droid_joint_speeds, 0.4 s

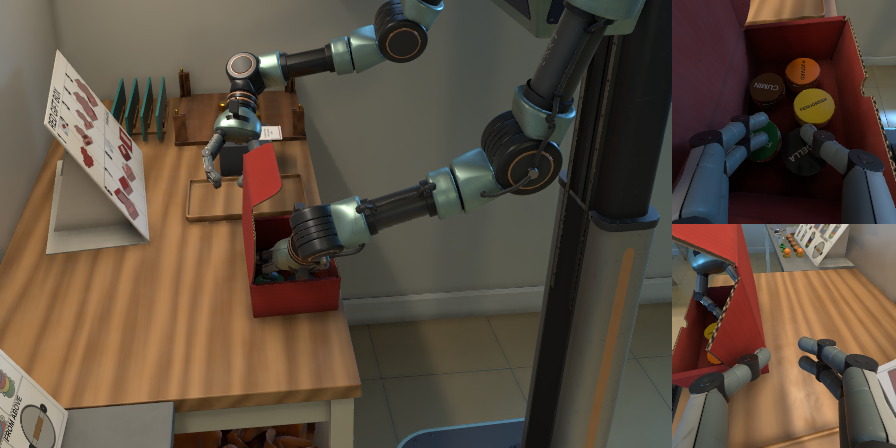R joints 18 16 59 72 -78 -12, 545 -193 135, 21 79 -57, 98 -20 9, 29, tips 0 -23 145, 12 23 146, -12 23 147. L joints 7 -9 65 38 -68 -16, 458 -3 46, 12 -70 -71, -99 -2 -15, 34, tips 0 26 145, 12 -25 147, -12 -25 147. Torso joints 915. Base. Camera 571 1205 834, -14 -86 -50, -99 16 0

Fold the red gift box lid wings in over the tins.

[0.00, -0.10, 0.05, -0.15, -0.25, 0.06, 0.76, 0.000, -0.003, 0.001, 0.000, 0.000, 0.000, 0.000, 0.000, 0.000, 0.00, 0.00, -0.01, 0.00, 0.00, 0.00, 0.69, 0.000, 0.000, 0.000, 0.000, 0.000, 0.000, 0.000, -0.001, -0.002, 0.000, 0.000, 0.000, 0.000]
